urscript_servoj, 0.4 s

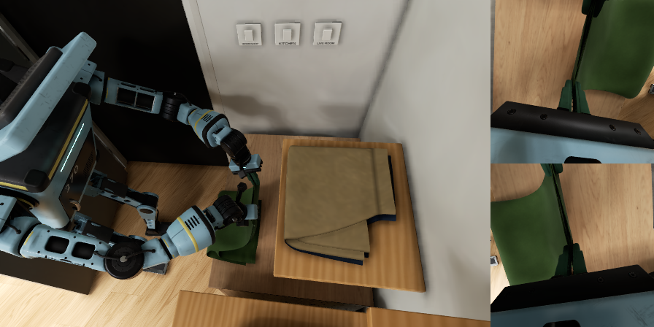R joints 95 11 -83 54 72 -56 -50, 671 -35 775, 29 29 -91, 95 1 31, 5. L joints 81 14 -53 64 47 -73 -55, 667 98 785, 31 -22 -92, -95 -2 -32, 4. Torso joints 412. Base. Camera 795 -425 1817, -15 50 -86, 99 11 -10
servoj([1.6579, 0.1836, -1.4550, 0.9396, 1.2635, -0.9707, -0.8737]) # right
rq_move(242) # right
servoj([1.4105, 0.2418, -0.9272, 1.1117, 0.8241, -1.2713, -0.9548]) # left
rq_move(245) # left
set_torso([0.412])
set_base([0.000, 0.000, 0.0000])

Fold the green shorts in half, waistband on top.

servoj([1.6828, 0.1953, -1.4749, 0.9633, 1.2775, -0.9743, -0.8556]) # right
rq_move(255) # right
servoj([1.4248, 0.2478, -0.9303, 1.1281, 0.8282, -1.2856, -0.9433]) # left
rq_move(255) # left
set_torso([0.408])
